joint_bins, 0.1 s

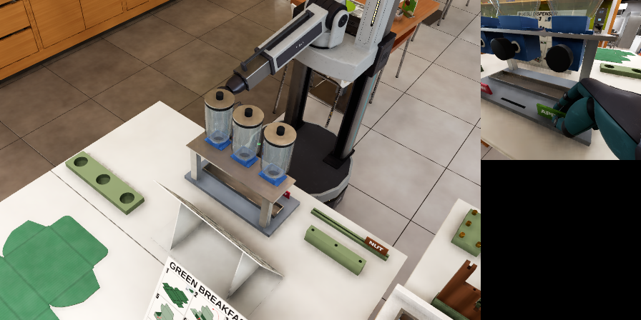R joints 10 71 103 56 -47 -34, 705 42 822, 2 59 -81, 100 6 7, 5, tips 15 37 122, 24 57 122, 7 56 123, -8 29 65, -17 31 57. Torso joints 654. Base. Camera 1637 780 2067, -55 -40 -73, -64 77 6

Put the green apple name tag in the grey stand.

128 128 126 131 129 124 46 128 127 128 128 129 128 128 130 128 128 128 131 128 128 130 128 128 128 128
